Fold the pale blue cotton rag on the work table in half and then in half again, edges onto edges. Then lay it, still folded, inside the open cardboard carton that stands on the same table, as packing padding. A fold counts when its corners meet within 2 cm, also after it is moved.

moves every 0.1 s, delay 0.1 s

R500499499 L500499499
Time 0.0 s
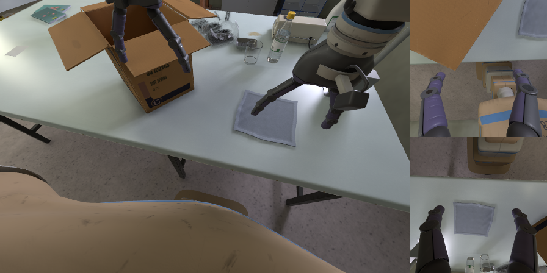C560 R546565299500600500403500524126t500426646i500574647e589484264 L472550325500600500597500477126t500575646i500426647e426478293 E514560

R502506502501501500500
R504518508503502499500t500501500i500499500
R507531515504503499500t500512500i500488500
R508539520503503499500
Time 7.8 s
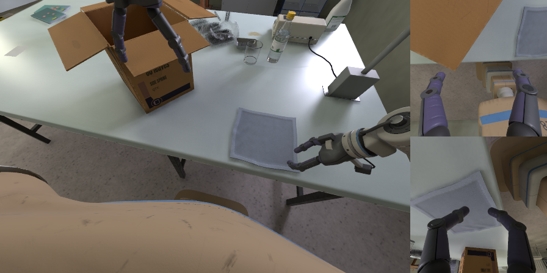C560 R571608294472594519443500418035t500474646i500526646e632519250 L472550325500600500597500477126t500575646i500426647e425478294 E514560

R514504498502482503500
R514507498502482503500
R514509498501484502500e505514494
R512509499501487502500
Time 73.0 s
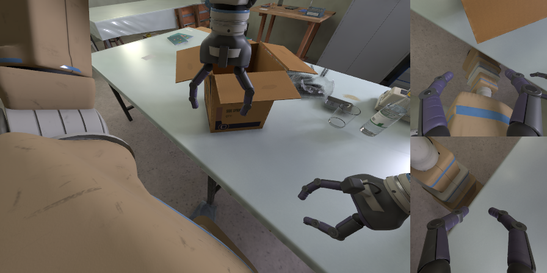C550 R564594271453588506511499599037t500473646i500527647e615527215 L507558321496600491599502487095t500557646i500446647e453484328 E545550

R533483465500481501500e502471479 L486508498498482501500t500494500i500511500
R532485465499482502500e500472481 L486509498497482501500t500493500i500511500
R529490463499486501500e500476479 L484514498497482502500t500492500i500510500
R524497462499493501500e503485473 L481519497498482504500t500492500i500505500
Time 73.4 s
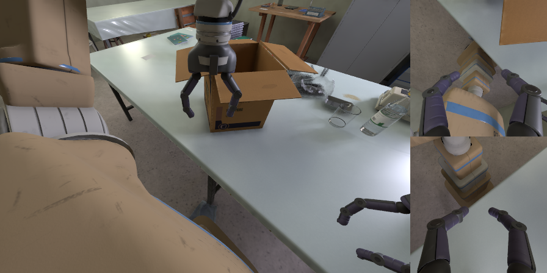C550 R578588256451587494488499599037t500473646i500527647e617517205 L501563320497599487599504513075t500550646i500459647e447489333 E545550

R517504460500501500500e509499463 L477526496499483506500t500492500i500504500
R512512458500508500500e512510454 L474532494498484508500t500492500
R508518458499514500500 L473536494498484509500t500502500i500505500
R505521457499517500500 L472539494498484510500t500492499i500518497
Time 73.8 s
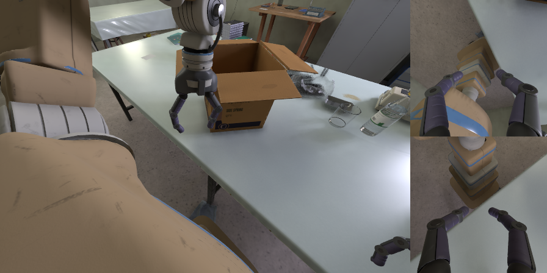C550 R584593240450587499497499600037t500473646i500527647e621519186 L491576318491598483592515536063t500542646i500462647e443497339 E545550

R503522457499519500500 L470541495497484510500t500496499i500505499
R502521458500518500500 L470540495497485509500t500486498i500513497
R502522458500518500500 L470540495496485509500t500501500i500490501
R502522458500518500500 L470539495496485509500e492527512
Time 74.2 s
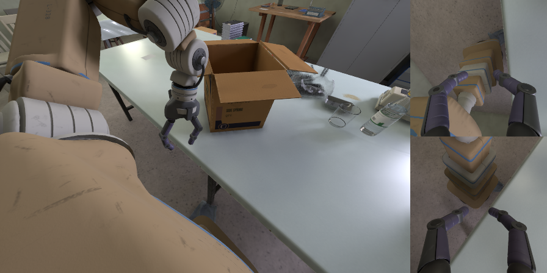C550 R585602223451587512523499597037t500473646i500527647e620530160 L479593316482595474579529554043t500533645i500473645e440508346 E545550

R503522459499519500500 L470540496495485508500t500505501e489528510
R502522459499518500500 L471540496495485508500
R502522458499518500500 L470541496495485508500
R502521459500518500500 L471542496495484507500e479540506
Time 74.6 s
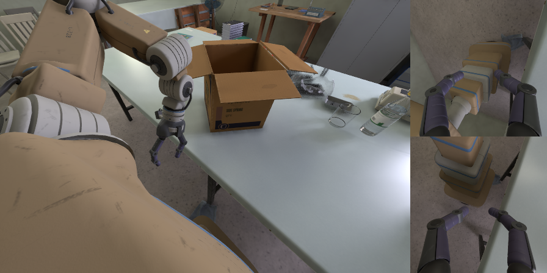C550 R587612206456586525548500588037t500473646i500527647e608541137 L467611314478590462561543567059t500538646i500463646e435521350 E545550

R502518465500516499500 L475542496496484504500e476542501
R502516471499513499500 L478545496499484501500e473540496
R503512479499509500500e479502484 L484548496503484499500e473540493
R504508487499505500500e489497492 L490548496506484496500e474536489
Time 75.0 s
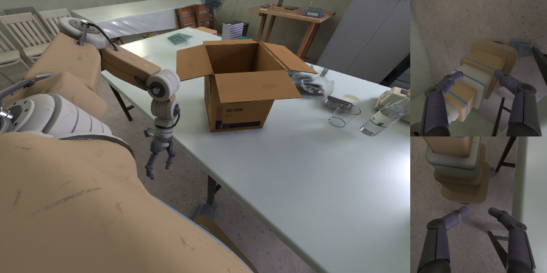C550 R588619194462586533564499577037t500473646i500527647e594546124 L458630312485588455543547577059t500538646i500463646e425539349 E545550

R504505492499503500500e495497497 L494549496508484495500e477528489
R504503495500502499500 L497548496510484494500e483522490
R504502496 L498548495511484495500e489521492
R504502497500501500500 L498548495511484495500e491522492
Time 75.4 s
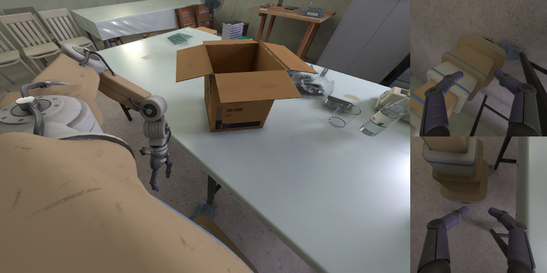C550 R590621192463587534567499574037t500473646i500527647e592546123 L457650311499593464526535590059t500538646i500463646e418549346 E545550

R503502497 L499548495511484495500e496524493
R503503496500502500500 L499548495512484496500
R503502496 L499547495512484497500
R504502496 L499548494512485497500
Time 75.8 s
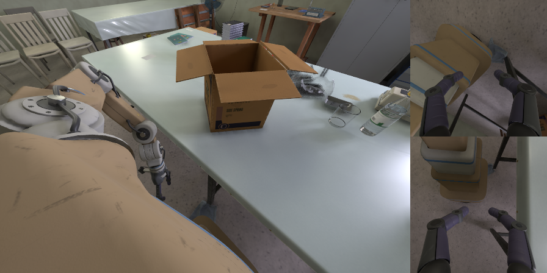C550 R592623191464587535568500573037t500473646i500527647e592546122 L456671310509598481506519598059t500538646i500463646e419560344 E545550

R504502497500501500500 L500549494512485497500
R503503497500502500500 L501547494511485498500
R502502497 L501541494510486498500e510539483
R502501497 L502534495508489499500e508533483
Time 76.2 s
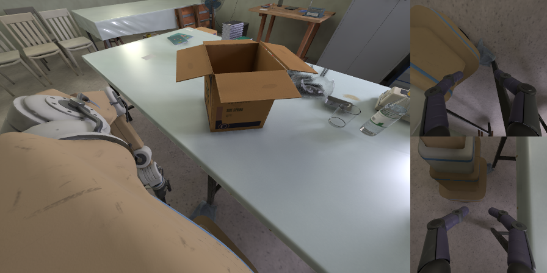C550 R594624190464586535570500572037t500473646i500527647e591546122 L456691308513599498485504599059t500538646i500463646e424577338 E545550

R501500498 L501518497505494499500e505519489
hold
hold
hold
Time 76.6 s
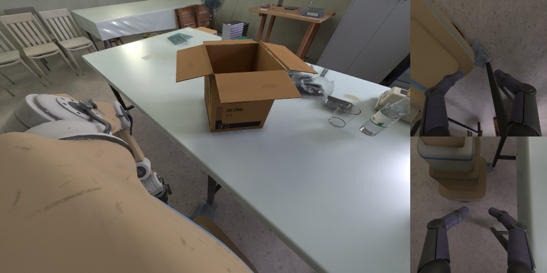C550 R594624189464586535570500572037t500473646i500527647e591546122 L456696308514599503480500598059t500538646i500463646e425581336 E545550

hold
hold
R498499500
R498499501
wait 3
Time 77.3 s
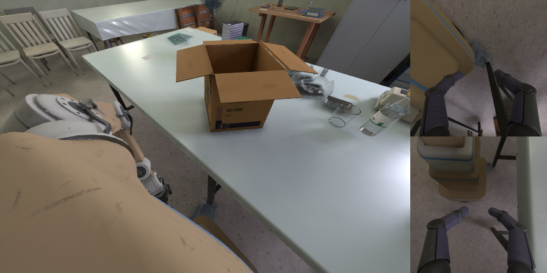C550 R594624190464586535570500572037t500473646i500527647e592546122 L456696308514599503480500598059t500538646i500463646e425581336 E545550

R499500500 L500500500
R499503500e502498501 L499503499e496505498
R499507499e503498501 L499508499e493510496
R499512499e503502501 L499513499e492515496
R499517500e503508502 L499517500500500500500e493519497
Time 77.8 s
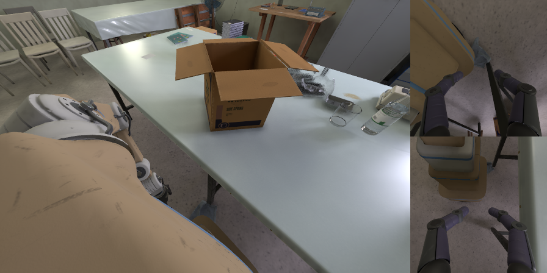C550 R593625189464586535569500572037t500473646i500527647e592542123 L456696307514599503480500598059t500538646i500463646e423582334 E545550

R499522500e503512502 L499521500e494523497
R499524500e504513503 L499525500e495525496
R499525499e504514504 L500526500500500500500e496526495
R500522499e503515503 L500523499e497524497
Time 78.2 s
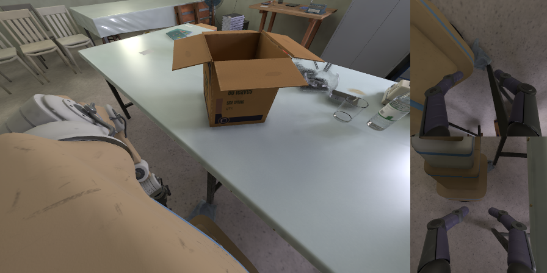C550 R592626188464586535569500572037t500473646i500527647e593538123 L455697306513599503480500598059t500538646i500463646e420583331 E545550

R500521500e503516503 L499521499e497523498
R499522500e502517503 L499521500e497523498
R499520499499501500500e502516502 L499520500e497521499
R499519499e502516502 L499520499e498522499
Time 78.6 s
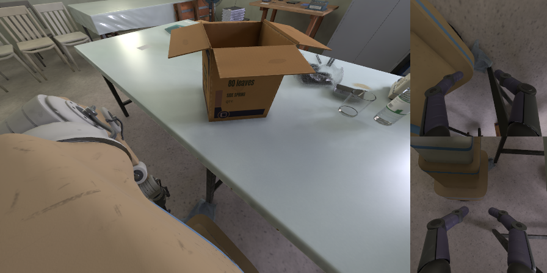C550 R591626187464587535570500572037t500473646i500527647e592536123 L453697305513599503480500598059t500538646i500463646e418583329 E545550

R499519499500500500500e501516502 L500520499e498522499
R499521500e502517503 L500521500e498522499
R500520500e502516503 L499520500e498522499
R499519500e502516502 L499520500e498521500
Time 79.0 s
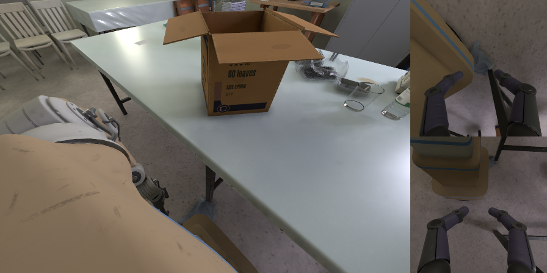C550 R590626186464587535570500572037t500473646i500527647e592534122 L452697304513599503480500598059t500538646i500463646e416583328 E545550

R499520499e502516503 L500520500e498522499
R499520500e502516503 L500520499e498522499
R499521499e502517503 L500521499e498522499
R499519500e502516503 L499520500e498521500
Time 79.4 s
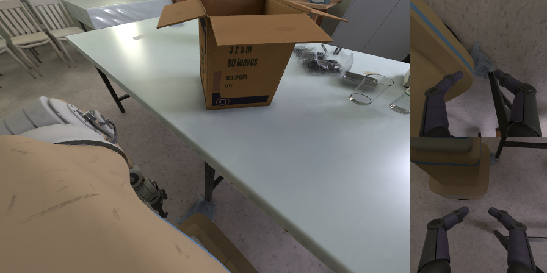C550 R588626184464587535570500572037t500473646i500527647e591531122 L451697302513599503480500598059t500538646i500463646e413584326 E545550

R500519500e502516503 L499520500500500500500e498521500
R500520500e502516503 L499520500e498522500
R500521500e502516504 L500521500e498522499
R499521499e503516504 L500522500e498523499
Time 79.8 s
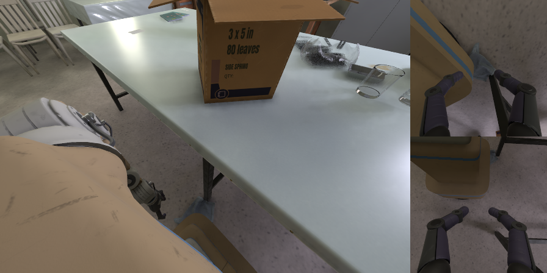C550 R586625182464587535570500572037t500473646i500527647e590528121 L449697300513599502480500598059t500538646i500463646e411583324 E545550

R499521500e503515505 L500522500e498523498
R499521499e503515505 L500521500e498522499
R500520500e503514505 L500520500e498521499
R500518500e503513505 L500519501e497520499
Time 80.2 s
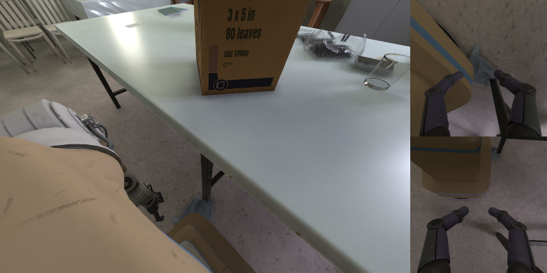C550 R585625180464587535570500572037t500473646i500527647e589525121 L447696298513599503480500598059t500538646i500463646e408583321 E545550

R499516500e502511505 L500516501e496519500
R499512500e500508505 L501512501e496516500
R500507500e501503504 L501507501e496510499
Re503499504 L500503501
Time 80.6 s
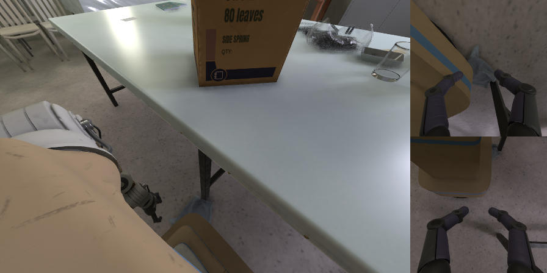C550 R583623178464587535570500572037t500473646i500527647e588520121 L445694297513599503480500598059t500538646i500463646e404582319 E545550

hold
hold
L500500499
hold
R499500500
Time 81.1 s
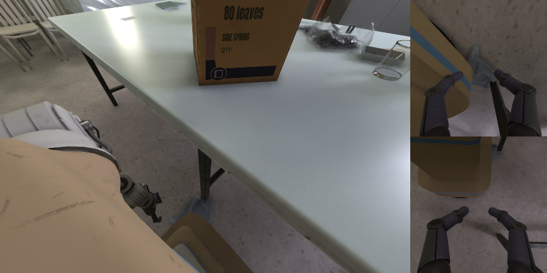C550 R583623178464587535570500572037t500473646i500527647e588520122 L445694297513599503480500598059t500538646i500463646e404582319 E545550

R499504500e503501504 L499504499e497505496
R499512499e506503508 L499512498e495513494
R499520499e508509511 L498520498e496521494
R499525499e510514511 L499525499e497525494
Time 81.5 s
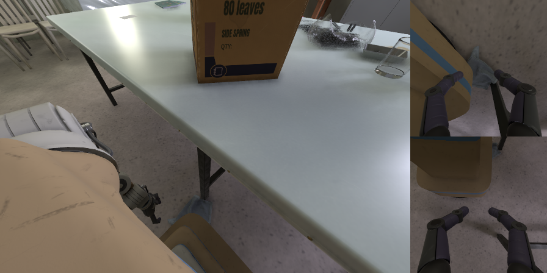C550 R582623177464587535570500572037t500473646i500527647e589517124 L444695295513599502480500598059t500538646i500463646e402582316 E545550

R499526500500500500500e510517511 L499527499500500500500e498526493
R499523500e508516509 L499524499e498524495
R500520500e506515509 L499521500e498522497
R500520499e505514509 L501520501e498521498
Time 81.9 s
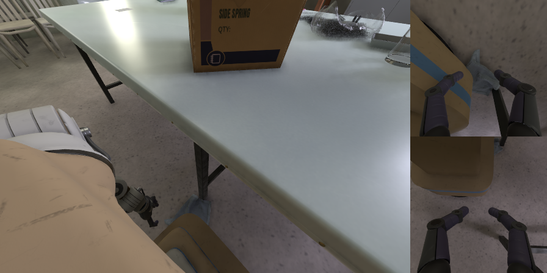C550 R579624175464587535570501572037t500473646i500527647e590514125 L441696292513599502480500598059t500538646i500463646e399583311 E545550

R500520499e505514510 L501520501e498521497
R500515500e503510510 L501515501e497518499
R500508501501500499500e502504508 L502508501501500499500e496512498
R500501501e501500505 L501502501e497504498
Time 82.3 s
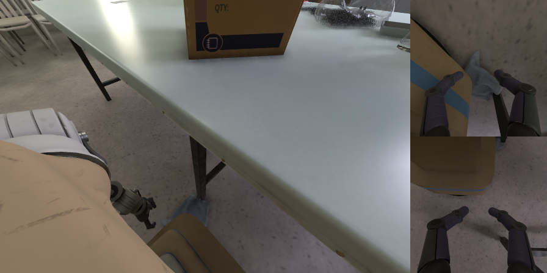C550 R577622172464587535570500572037t500473646i500527647e589509127 L439693290513599503480500598059t500538646i500463646e395581308 E545550

hold
L499500500
hold
Lt500498500i500502500
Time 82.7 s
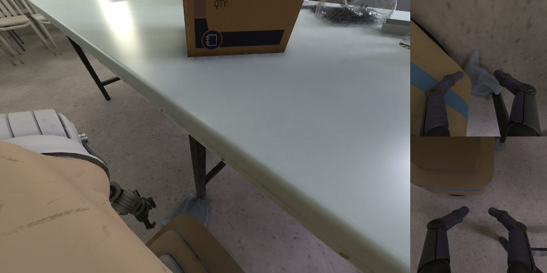C550 R577622172464587535570499572037t500473646i500527647e589509127 L440693291513599503480500598059t500538646i500463646e395581307 E545550

L500501500499497501500t500491500i500508500
L501503500499492502500t500492499i500512499
L502506500498488503500t500495500i500505500
L502507500498485504500t500495500i500505500
L502508500497484504500t500494499i500508499
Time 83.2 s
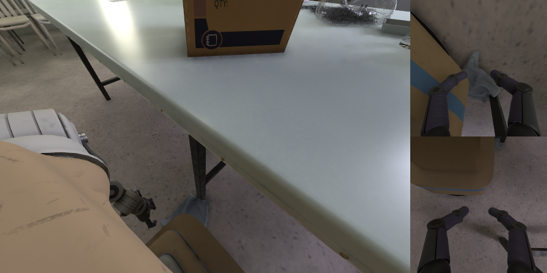C550 R577622172464587535570499572037t500473646i500527647e589509127 L440695291510599502468501595043t500530646i500471646e396583306 E545550

L503508500497483504500t500499500i500501500
L503508501497483504500t500495499i500508499
L503509500497483504500t500500501i500499501
L504510500496483503500
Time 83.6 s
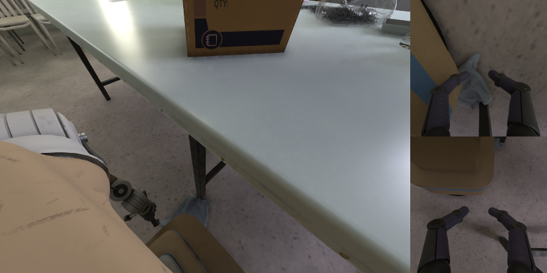C550 R577622172464587535570499572037t500473646i500527647e589509127 L441699291504600500446502584032t500525645i500477646e399588304 E545550

L504511500496484503500
L505512500496484503500
L506514499496483503500
L508518499496483502500
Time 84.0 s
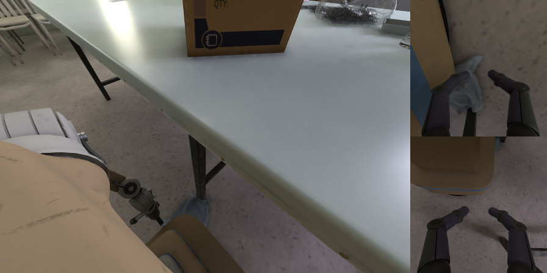C550 R577622172464587535570499572037t500473646i500527647e589509127 L443704291500600495427504569035t500526646i500475647e403593301 E545550

L509520498496484502500
L510520498496485501500
L508516497497488501500
L505510498498492501500
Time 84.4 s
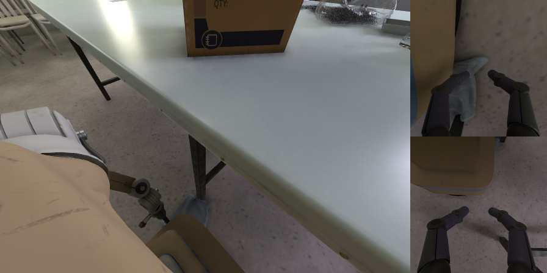C550 R577622172464587535570500572037t500473646i500527647e589509127 L446712290500599489414505550035t500526646i500475647e410599297 E545550

L502504499
L500500500500499500500
hold
hold
Le499501495
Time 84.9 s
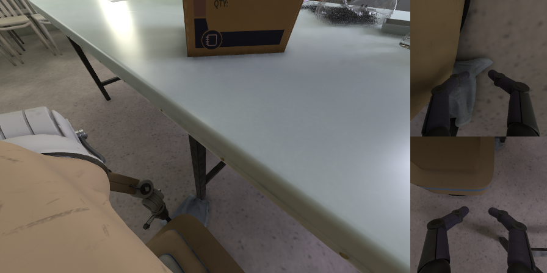C550 R577622172464587535570500572037t500473646i500527647e589509127 L448714289500599488411505546035t500526646i500475647e411600296 E545550

Le498502488
Le497503484
Le498504482
L500501500501500500500
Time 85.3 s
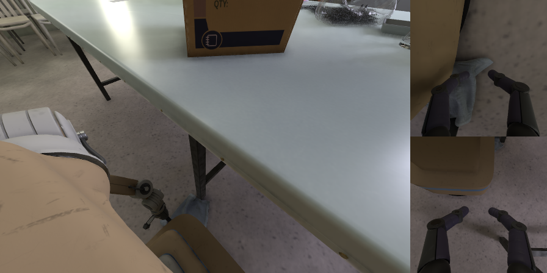C550 R577622172464587535570500572037t500473646i500527647e589509127 L447714289500599488411505546035t500526646i500475647e410601291 E545550

L501503499501499500500e503504491
L501505499501499501500
L501505499501499501500
L502504499501499501500
